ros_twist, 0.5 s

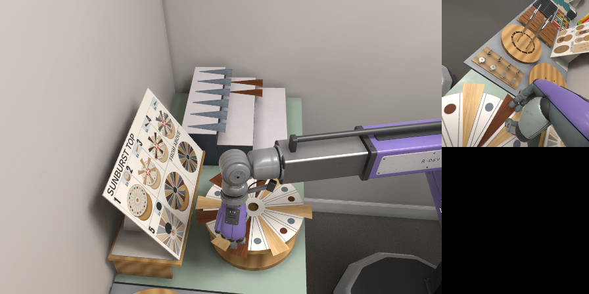R 667 199 189, -4 -42 -91, 9 90 -43, 22, tips 15 29 122, 24 66 123, 6 66 123, -9 31 78, -18 32 70. Base. Camera 602 826 1109, 12 -71 -69, -99 -13 -4

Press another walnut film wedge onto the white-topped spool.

twist: {linear: {x: -0.041, y: -0.155, z: -0.064}, angular: {x: 0.00, y: 0.00, z: -0.12}}
gripper: {position: 0.022}
thumb: {thumb_x: 0.000, thumb_y: 0.000, thumb_z: 0.000}
index: {index_x: 0.000, index_y: 0.000, index_z: 0.000}
middle: {middle_x: 0.000, middle_y: 0.000, middle_z: 0.000}
ring: {ring_x: 0.000, ring_y: 0.000, ring_z: 0.000}
little: {little_x: 0.000, little_y: 0.000, little_z: 0.000}
cmd_vel: {linear: {x: 0.000, y: 0.000}, angular: {z: 0.000}}
